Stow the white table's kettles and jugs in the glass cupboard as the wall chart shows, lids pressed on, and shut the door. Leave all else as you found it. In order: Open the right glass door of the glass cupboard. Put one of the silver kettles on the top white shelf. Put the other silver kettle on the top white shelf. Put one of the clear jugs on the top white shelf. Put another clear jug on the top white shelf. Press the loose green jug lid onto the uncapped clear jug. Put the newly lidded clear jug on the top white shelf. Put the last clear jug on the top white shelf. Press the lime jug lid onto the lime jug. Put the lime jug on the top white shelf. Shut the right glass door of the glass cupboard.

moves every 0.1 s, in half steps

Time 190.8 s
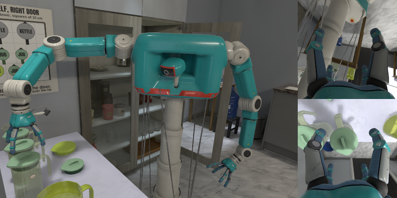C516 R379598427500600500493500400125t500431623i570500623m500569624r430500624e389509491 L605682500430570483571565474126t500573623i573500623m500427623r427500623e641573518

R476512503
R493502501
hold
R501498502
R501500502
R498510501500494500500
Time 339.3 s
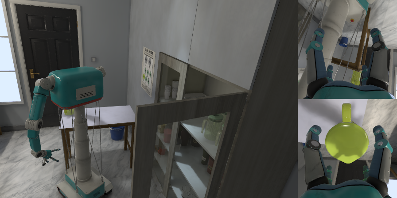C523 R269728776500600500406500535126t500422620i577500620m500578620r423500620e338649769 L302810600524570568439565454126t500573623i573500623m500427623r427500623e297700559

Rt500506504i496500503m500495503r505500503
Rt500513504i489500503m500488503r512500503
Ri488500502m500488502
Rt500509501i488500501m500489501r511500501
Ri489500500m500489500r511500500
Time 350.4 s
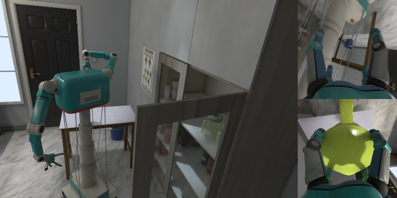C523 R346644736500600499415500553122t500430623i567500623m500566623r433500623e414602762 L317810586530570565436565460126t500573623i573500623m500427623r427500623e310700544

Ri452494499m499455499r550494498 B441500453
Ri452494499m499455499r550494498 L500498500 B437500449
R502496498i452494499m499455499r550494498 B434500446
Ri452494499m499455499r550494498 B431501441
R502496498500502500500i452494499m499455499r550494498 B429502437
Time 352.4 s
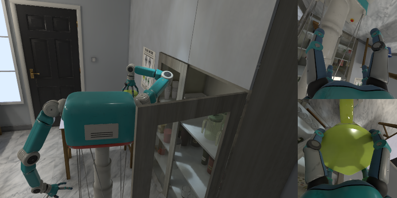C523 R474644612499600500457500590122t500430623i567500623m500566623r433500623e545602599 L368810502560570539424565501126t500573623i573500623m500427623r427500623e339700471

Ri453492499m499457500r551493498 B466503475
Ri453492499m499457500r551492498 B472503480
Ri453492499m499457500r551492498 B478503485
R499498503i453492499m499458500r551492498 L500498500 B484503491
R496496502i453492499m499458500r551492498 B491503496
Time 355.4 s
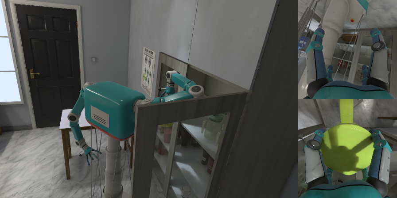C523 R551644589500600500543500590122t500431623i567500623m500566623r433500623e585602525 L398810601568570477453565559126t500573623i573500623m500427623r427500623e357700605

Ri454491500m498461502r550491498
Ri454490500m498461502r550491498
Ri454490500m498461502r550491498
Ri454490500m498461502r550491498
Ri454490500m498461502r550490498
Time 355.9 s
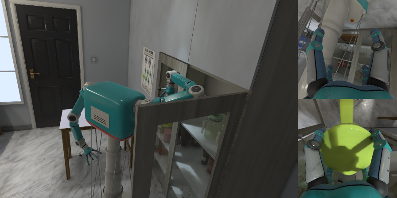C523 R551644589500600500543500590123t500431623i567500623m500566623r433500623e585602525 L398810601568570478453565559126t500573623i573500623m500427623r427500623e357700604

Ri454490500m498461502r550490498
Ri454490500m498461502r550490498
R509496499i454490500m498461502r550490498 B500500500
R534496498i454490500m498461502r550490498
R564498497i454490500m498461502r550490498
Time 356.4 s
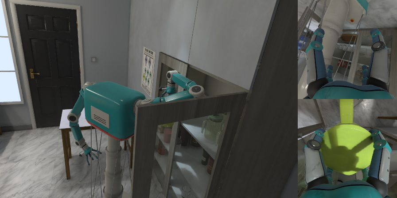C523 R554644590500600500543500590123t500431623i567500623m500566623r433500623e585603524 L398810601568570478453565559126t500573623i573500623m500427623r427500623e357700604

R586498494i454490500m498461502r550490498
R598496489i454490500m498462502r550490498
R606496492i454490500m498462502r550490498 L500498500
R609498495498502499500i454490500m498462502r550490498
R610500497i454490500m498462502r550490498
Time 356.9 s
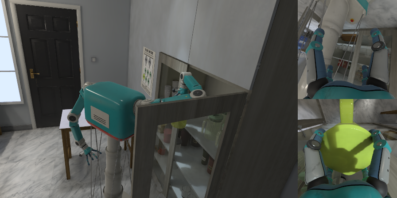C523 R580644588500600500543500590123t500431623i567500623m500566623r433500623e587606517 L398810601568570478453565559126t500573623i573500623m500427623r427500623e357700604

R607498501i454490500m498462502r550490498
R599498506i454490500m498462502r550490498
R592498515i454490500m498462502r550490498e501504530
R588500522i454490500m498462502r550490498e500502540
R586500527i454490500m498462502r550490498e498504552
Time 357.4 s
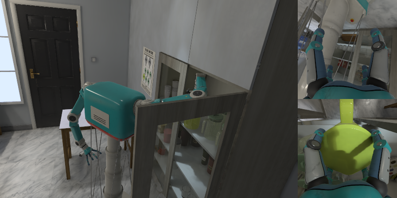C523 R604645590499600500543501590123t500431623i567500623m500566623r433500623e587608522 L398810601568570478453565559126t500573623i573500623m500427623r427500623e357700604

R583500529i454489500m498462502r550490498e495506561
R577500527i454489500m498463502r550490498e491508567
R562500522i455489500m498463502r550490498e489504561
R541504515i455489500m498463502r550490498
R521508507i455489500m498463502r550489498
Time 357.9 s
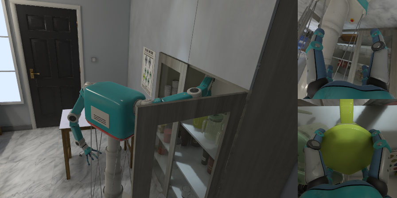C523 R625647597500600500543500590123t500431623i568500623m500567623r433500623e585610538 L398810601568570478453565559126t500573623i573500623m500427623r427500623e357700604

R508514502i455489500m498463502r550489498
R502516501t500532504i455489500m498463502r550489498
R497512501i455489500m498463502r550489498
R497504501i455489500m498463502r550489498
R497504501i455489500m498463502r550489498
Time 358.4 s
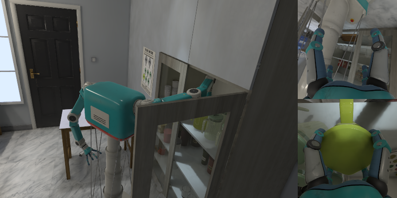C523 R626650597500600500544500590123t500431623i567500623m500567623r433500623e585612538 L398810601568570478453565559126t500573623i573500623m500427623r427500623e357700604

Ri455489500m498463502r550489498
Ri455489500m498463502r550489498
R500498500i455489500m498464502r550489498
Ri455489500m498464502r550489498
Ri455489500m498464502r550489498
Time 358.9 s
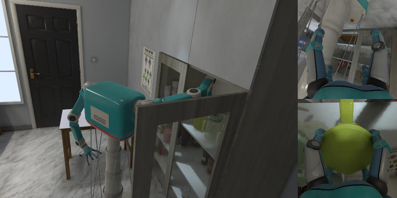C523 R626650597500600500544500590123t500431623i568500623m500567623r433500623e585612539 L398810601568570478453565559126t500573623i573500623m500427623r427500623e357700604

Ri455489500m498464502r550489498
Ri455489500m498464502r550489498
R500496500i455489500m498464502r550489498
Ri455489500m498464502r550489498
Ri455489500m498464502r550489498
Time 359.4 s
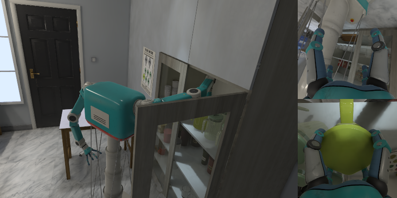C523 R626650597500600500544500590123t500431623i568500623m500567623r433500623e585612539 L398810601568570478453565559126t500573623i573500623m500427623r427500623e357700604

Ri455489500m498464502r550489498
R499498497t500528505i457493501m498467503r548493499
Rt500513503i482497503m499485503r521497503
Rt500499500i500500501m500500501r500500501
R498498499t500499500i501500500m500502500r498500500
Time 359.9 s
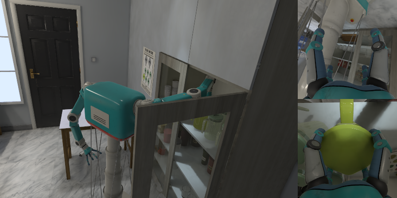C523 R626650597500600500544500590124t500430623i569500622m500568623r433500623e585612539 L398810601568570478453565559126t500573623i573500623m500427623r427500623e357700604

Rt500498501i502500501m500502501r498500501
Rt500497500i502500501m500502501r498500501
Rt500492496i509500497m500508497r492500497
Rt500490493i512500494m500512494r488500494
Rt500492495m500512493r488500493
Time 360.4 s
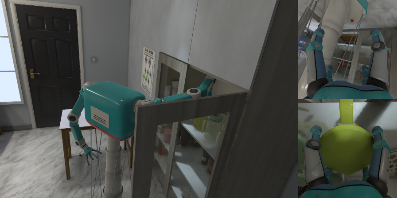C523 R626650597500600500544500590126t500421619i578500620m500577621r423500621e585612539 L398810601568570478453565559126t500573623i573500623m500427623r427500623e357700604

Rt500497498i505500497m500506496r494500496
Rt500501501i500500499m500501499r499500499
hold
hold
R496490499502500494500
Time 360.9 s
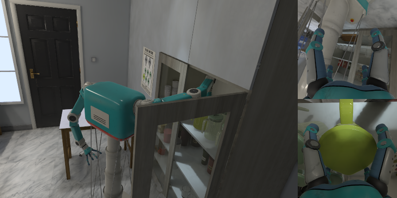C523 R626650597500600500544500590126t500418618i581500618m500582617r417500617e585612539 L398810601568570478453565559126t500573623i573500623m500427623r427500623e357700604

R494482498504500489500
R491474495507500483500
R485470493508500482500
R466474487505500485500
R440484479503500490500
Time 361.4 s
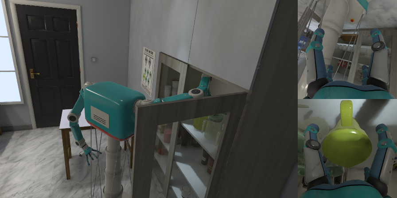C523 R624645596513599504543490590126t500418618i581500617m500582618r417500617e586609528 L398810601568570478453565559126t500573623i573500623m500427623r427500623e357700604

R417492471502500492500
R402494467502500494500
R394494470501500496500
R392496478e494484465
R393498487
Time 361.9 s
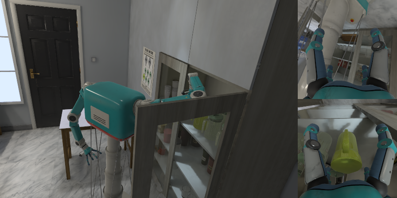C523 R600643589519598506543486589126t500418618i581500617m500582618r417500617e586606514 L398810601568570478453565559126t500573623i573500623m500427623r427500623e357700604

R394498491499498504500
R393498493498500506500
R393498493498500506500
R397498494498500506500
R403498496500500506500
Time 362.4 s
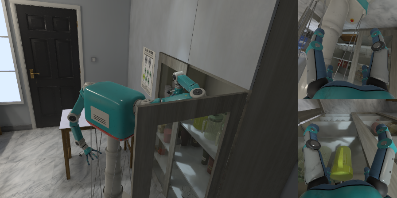C523 R572643587517598505543488590126t500418618i581500617m500582618r417500617e585603516 L398810601568570478453565559126t500573623i573500623m500427623r427500623e357700604

R419498497
R440498498499500504500
R465498497
R485498500
hold
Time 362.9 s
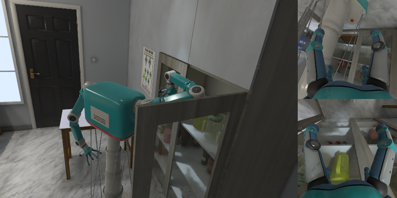C523 R555643586514599504543490590126t500418618i581500617m500582618r417500617e585602522 L398810601568570478453565559126t500573623i573500623m500427623r427500623e357700604

hold
R480496517500490500500e495492522
R459496537500480500500
R438498556500474500500 L498498499
R426498569500470500500
